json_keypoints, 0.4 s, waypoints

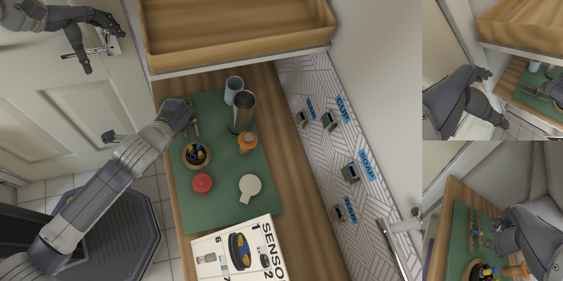R 476 72 81, 37 6 -93, 52 81 27, 7, tips 15 31 125, 15 62 125, 6 44 74, -10 40 66, -21 39 59. L 354 226 242, 27 -34 -90, -77 -63 1, 96, tips 15 12 123, 21 -106 124, 4 -106 125, -13 -107 122, -28 -104 102. Base. Camera 410 -261 786, 15 34 -93, 93 -36 2
{"right": {"points": [431.3, 64.0, 191.9, 469.0, 60.9, 77.2, 483.0, 82.6, 84.4], "thumb": [14.7, 31.5, 124.7], "index": [15.3, 62.5, 125.4], "middle": [5.9, 43.8, 74.1], "ring": [-9.8, 40.1, 65.7], "little": [-21.2, 39.2, 59.3]}, "left": {"points": [321.0, 267.4, 349.4, 308.9, 189.4, 242.0, 398.6, 263.0, 241.1], "thumb": [15.0, 12.0, 123.1], "index": [21.1, -105.6, 124.2], "middle": [4.0, -106.2, 125.3], "ring": [-12.6, -106.9, 121.5], "little": [-28.2, -104.4, 102.2]}, "base": [0.0, 0.0, 0.000]}

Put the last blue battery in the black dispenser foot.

{"right": {"points": [398.4, 104.2, 146.3, 472.1, 84.1, 52.8, 477.5, 109.7, 55.3], "thumb": [14.7, 31.0, 124.7], "index": [15.1, 61.9, 125.4], "middle": [5.8, 43.9, 74.3], "ring": [-9.8, 40.0, 65.5], "little": [-21.0, 39.1, 59.3]}}
